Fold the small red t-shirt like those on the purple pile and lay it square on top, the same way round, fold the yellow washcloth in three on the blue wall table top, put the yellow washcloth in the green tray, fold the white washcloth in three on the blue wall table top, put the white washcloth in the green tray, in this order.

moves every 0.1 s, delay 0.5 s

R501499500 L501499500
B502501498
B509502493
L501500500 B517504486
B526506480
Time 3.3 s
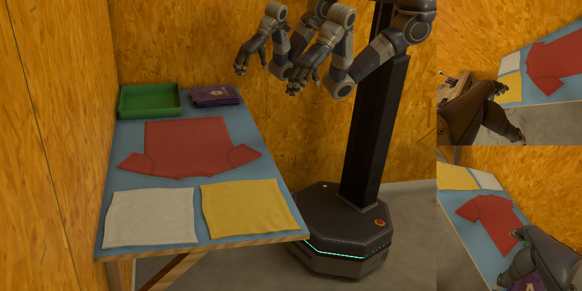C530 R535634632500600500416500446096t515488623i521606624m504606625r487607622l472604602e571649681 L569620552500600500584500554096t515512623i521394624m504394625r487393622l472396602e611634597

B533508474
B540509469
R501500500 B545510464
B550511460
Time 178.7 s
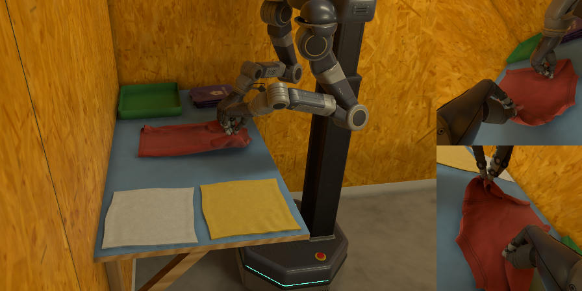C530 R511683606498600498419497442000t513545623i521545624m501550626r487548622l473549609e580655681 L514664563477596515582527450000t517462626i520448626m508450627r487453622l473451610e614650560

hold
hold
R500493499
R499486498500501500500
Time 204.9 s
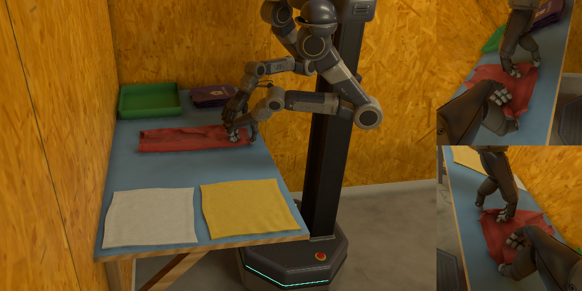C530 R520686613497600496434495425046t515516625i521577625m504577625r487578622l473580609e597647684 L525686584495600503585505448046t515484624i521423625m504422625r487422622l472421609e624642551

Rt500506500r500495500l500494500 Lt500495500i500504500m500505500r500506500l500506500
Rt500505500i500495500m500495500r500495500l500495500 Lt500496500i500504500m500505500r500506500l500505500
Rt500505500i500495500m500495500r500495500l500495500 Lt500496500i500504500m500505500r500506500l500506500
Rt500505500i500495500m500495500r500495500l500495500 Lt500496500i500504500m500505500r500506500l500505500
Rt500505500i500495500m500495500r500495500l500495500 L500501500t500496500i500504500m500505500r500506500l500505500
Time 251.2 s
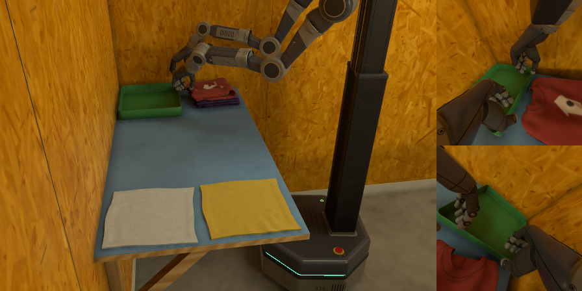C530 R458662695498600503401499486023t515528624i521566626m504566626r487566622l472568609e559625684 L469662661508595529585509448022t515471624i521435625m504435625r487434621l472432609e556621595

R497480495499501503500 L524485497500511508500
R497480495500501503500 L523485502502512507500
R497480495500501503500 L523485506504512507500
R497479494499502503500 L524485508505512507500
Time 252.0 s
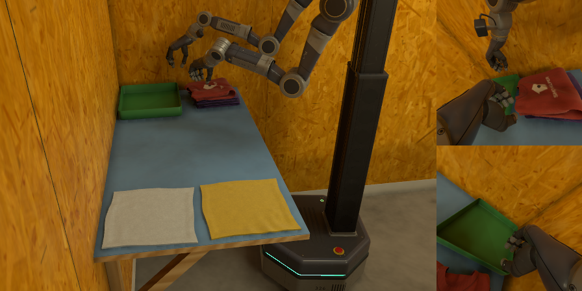C530 R454647692490599501401490489023t515528624i521566626m504566626r487566622l472568609e556623683 L488650654496596529561525425022t515471624i521435625m504435625r487434621l472432609e572631586

R497482496499501503500 L526489513504510505500
R497483496499501502500 L524490512504509505500
R498486496500501502500 L522491511503508505500
R499488496500501502500 L520492511503507504500
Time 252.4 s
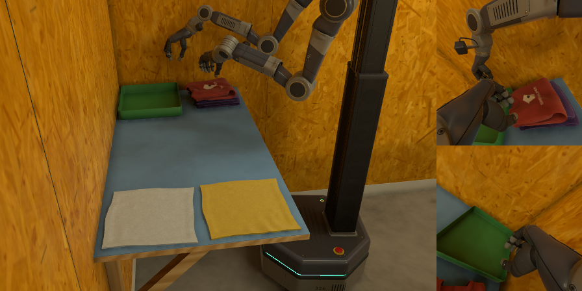C530 R452637689484599500402484492023t515528624i521566626m504566626r487566622l472568609e555622682 L501643660491592537542537417022t515471624i521435625m504435625r487434621l472432609e577632583

R499490497 L516494509502506503500
R500494499500500501500 L509497504
hold
hold
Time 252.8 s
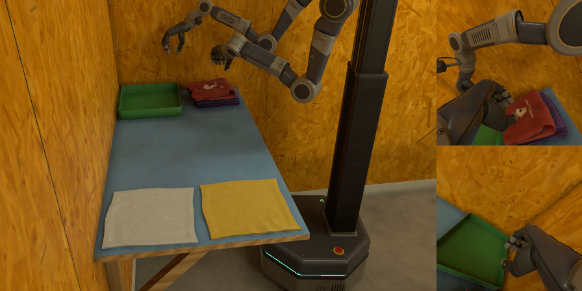C530 R450630688481598499402481493023t515528624i521566626m504566626r487566622l472568609e553621682 L510639665489590543528544415022t515471624i521435625m504435625r487434621l472432609e580633582

hold
hold
hold
Lt509496500i501491501m500497501
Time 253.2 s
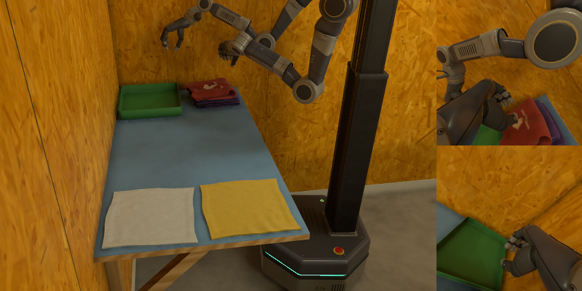C530 R449627687479598499402479494023t515528624i521566626m504566626r487566622l472568609e552620682 L515637669489588545520547414022t515471624i521435625m504435625r487434621l472432609e581634582

Lt534482495i502470500m500482504r500490502l499497500
Lt548463481i504446490m500450501r498473503l495485499
Lt539448465i505439475m500426482r497446493l490465492
Lt510445457i504456474m501436472r496438478l490457482
Lt492461468r497454475l493467482
Lt491481483i501492491l498483488
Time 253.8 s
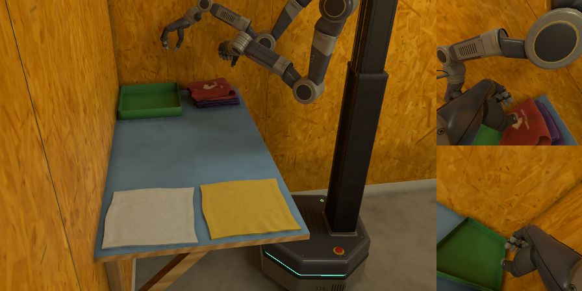C530 R449627687479598499402479494023t515528624i521566626m504566626r487566622l472568609e552620682 L515637668489588545521547414026t529466624i522422627m504428627r487431622l472432609e581634582

Lt493493495i500497496m500497497r500492492l499492493
L501500499t494497499l500496496
R501502499e499503498 L501503499t495498501l500497496e500503501
R501509499e499509498 L501510499l500500499e500510501
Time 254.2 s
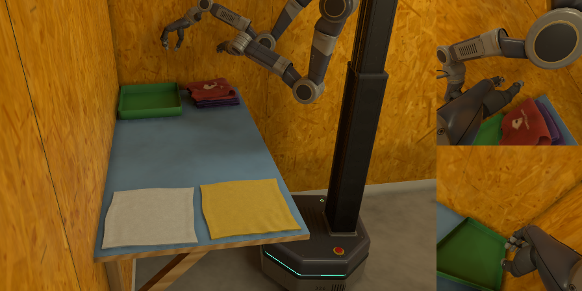C530 R449627687479598499402479494023t515528624i521566626m504566626r487566622l472568609e552620682 L515637668489588545521547414037t568409584i527361602m504353608r483369610l462391598e581634582

R501517499e499516499 L501517500t499500500e500517500
R501523499e501520500 L501523500l499498497e500520500
R501524499e501521500 L501524500e501520500
R501520500e500520500 L501520499e500520500
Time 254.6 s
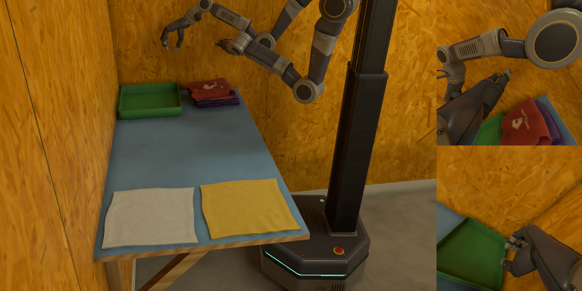C530 R449627687479598499402479494023t515528624i521566626m504566626r487566622l472568609e552621681 L515637668489588545521547414030t557396574i527357597m505347602r483355598l460378587e582634582

R501518500e499519500 L501518499e499520500
R501519499e499519500 L501519500e499520500
R501518499e499519500 L501518500e499520500
R502517499e498519500 L501517499e499520501
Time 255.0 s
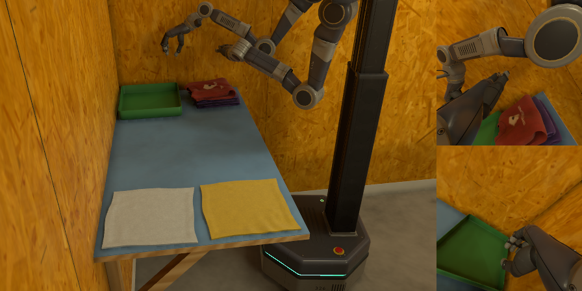C530 R449636687479598499402479494023t515528624i521566626m504566626r487566622l472568609e553629681 L515646668489589545521547414030t555396574i527357597m505347602r483355597l461380589e582642582

R501512499e497517500 L501512499e498519502
Le498510501
L501500500
hold
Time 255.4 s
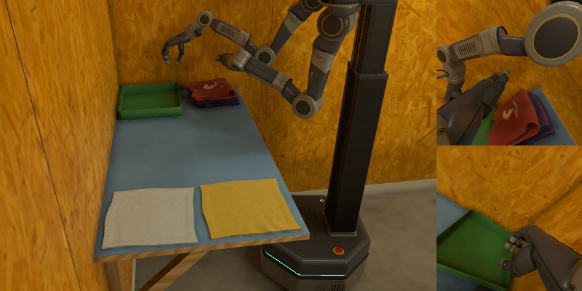C530 R449646687479598499402479494023t515528624i521566626m504566626r487566622l472568609e553638681 L515655668489588545521547414030t555396574i527357597m505347602r483355597l460380588e582651582

hold
hold
R501500500 L499504504
L498507510
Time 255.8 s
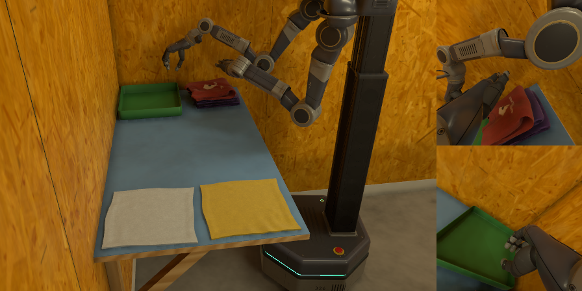C530 R449650687479598499402479494023t515528624i521566626m504566626r487566622l472568609e552643681 L515659668489588546521547414030t555396574i527357597m505347602r483355597l460380588e581656582

L498509514
L497511515
L496513516
L496515517501500500500
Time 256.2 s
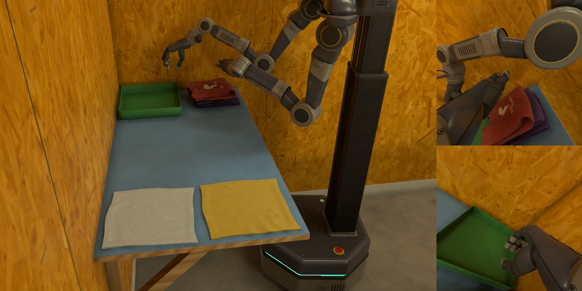C530 R449650687479598499402479494023t515528624i521566626m504566626r487566622l472568609e552643681 L515659669489588545521547414030t555396574i527357597m505347602r483355597l460379588e581656582

L496516518
L496517518
L497517518
L497518517
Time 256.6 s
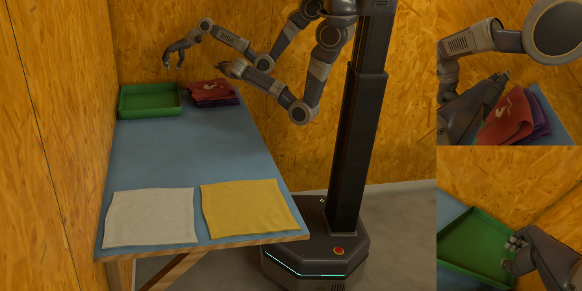C530 R449650687479598499402479494023t515528624i521566626m504566626r487566622l472568609e552643681 L513664675489589545521546414030t555396574i527357597m505347602r483355597l460379588e579655585

L496518517l500501501
L497518516l500498497
L498517512
L500516507
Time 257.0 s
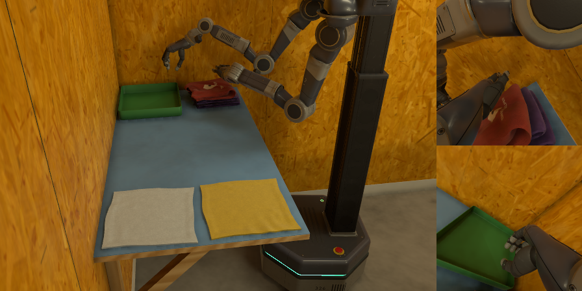C530 R449650687479598499402479494023t515528624i521566626m504566626r487566622l472568609e552643681 L511673685490588546521547414030t555396574i527357597m505347602r483355597l460379588e575654588

L501515503
L501513500
L501508498
hold
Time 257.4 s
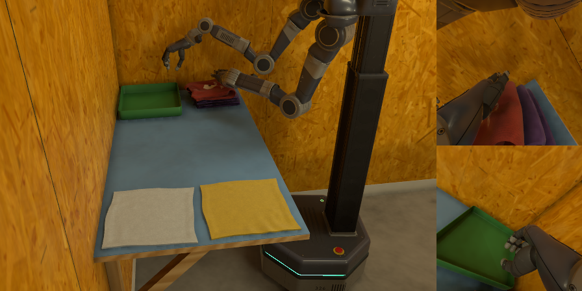C530 R449650687479598499402479494023t515528624i521566626m504566626r487566622l472568609e552643681 L509680691490588546521547414030t555396574i527357597m505347602r483355597l461380589e572652592

hold
hold
L503500500
L505501500
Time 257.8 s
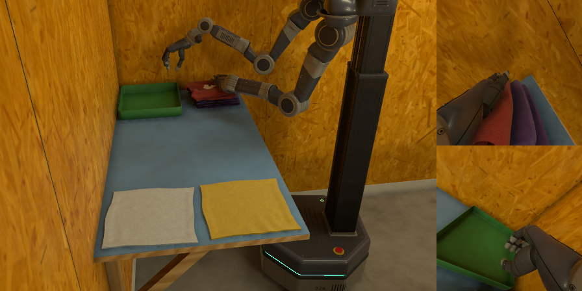C530 R449650687479598499402479494023t515528624i521566626m504566626r487566622l472568609e552643681 L509687693489588546521547414030t555396574i527357597m505347602r483355597l461379588e572652592

L506502500
L507502501
L507501501
L507501501
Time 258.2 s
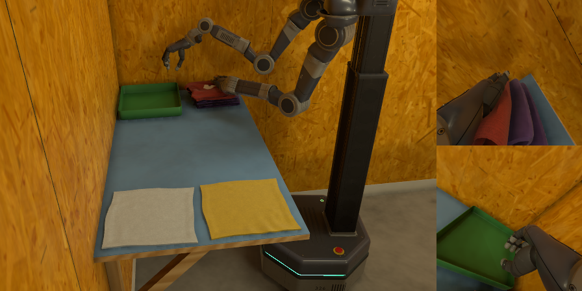C530 R449650687479598499402479494023t515528624i521566626m504566626r487566622l472568609e552643681 L509687693489588546521547414030t555396574i527357597m505347602r483355597l461379588e572652592

L507502501
L507502501
L506501500
L505501500l500501501
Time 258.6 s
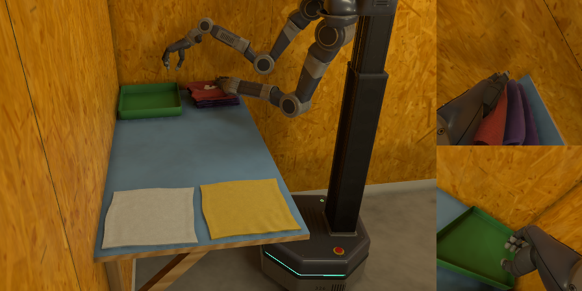C530 R449650687479598499402479494023t515528624i521566626m504566626r487566622l472568609e552643681 L511688693489588546521547414030t555396574i527357597m505347602r483355597l461379588e573652592

L504500500l499498497
hold
Ll499496495
Ll500497496
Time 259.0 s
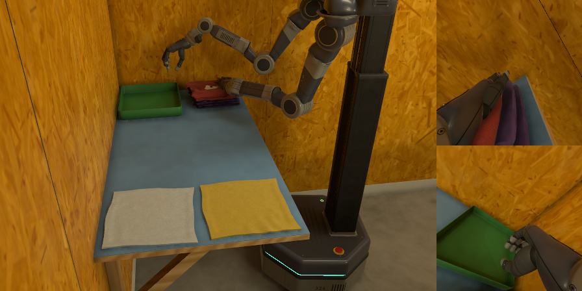C530 R449650687479598499402479494023t515528624i521566626m504566626r487566622l472568609e552643681 L514689694489588546521547414030t555396574i527357597m505347602r483355597l461379588e575653591

Ll501501500
L501501499
L501503499l499498497
L501504499l499496494
L502503500l499495494
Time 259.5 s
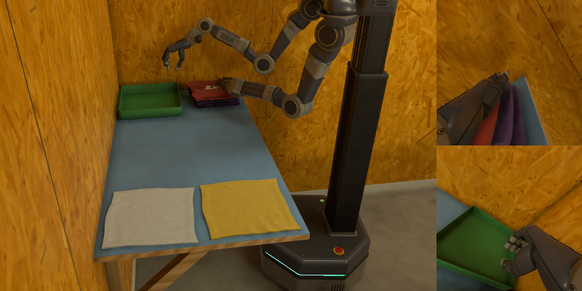C530 R449650687479598499402479494023t515528624i521566626m504566626r487566622l472568609e552643681 L515690694489588546521547414030t555396574i527357597m505347602r483355597l460379587e575653591

L502502500l499496494
L503502500l500499498
L504501500t501500500l500499497
L506501500l500499497
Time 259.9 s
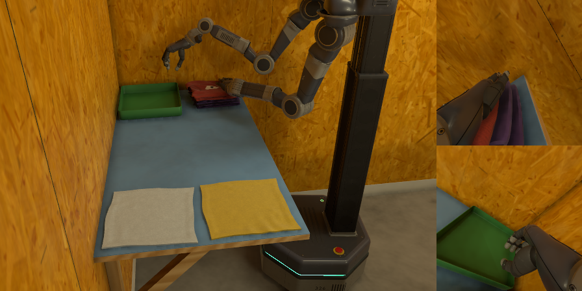C530 R449650687479598499402479494023t515528624i521566626m504566626r487566622l472568609e552643681 L515691694489588546521547414030t555396574i527357597m504347602r483355597l460380588e575653591

L507500500l500499496
L507500501l500498495
L506500501l499497493
L505500500500500501500l500498497
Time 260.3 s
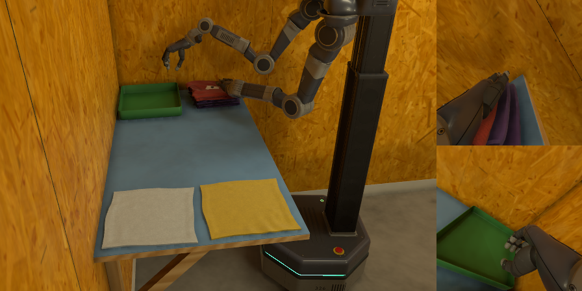C530 R449650687479598499402479494023t515528624i521566626m504566626r487566622l472568609e552643681 L516691694489588546521547414030t556396574i527357597m504347602r483355597l460378587e575653591

Lr500501501l500501503
Ll501503505
L501499500r500501501l500503505
Ll500501502
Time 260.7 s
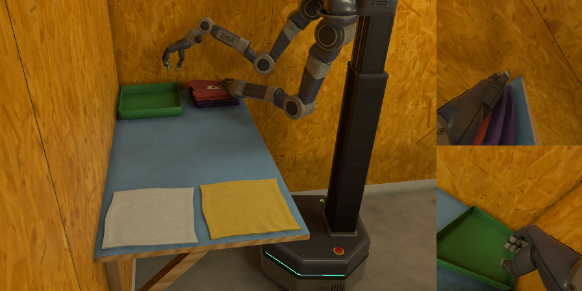C530 R449650687479598499402479494023t515528624i521566626m504566626r487566622l472568609e552643681 L518692695489588546521547414030t556396574i527357597m504346602r483355597l460376581e577654590

hold
hold
L501494499
L501487499
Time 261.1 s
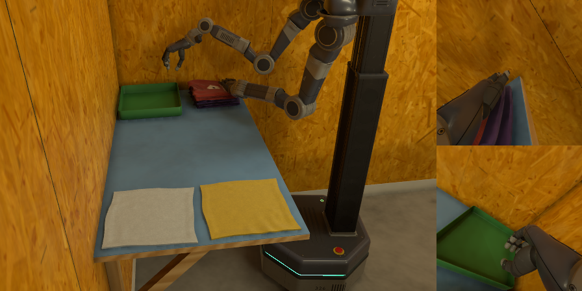C530 R449650687479598499402479494023t515528624i521566626m504566626r487566622l472568609e552643681 L518692695489588546520547414030t556396574i527357597m504346602r482355597l460377585e577654590

L501482498
L500479497
L499478495
L499479492
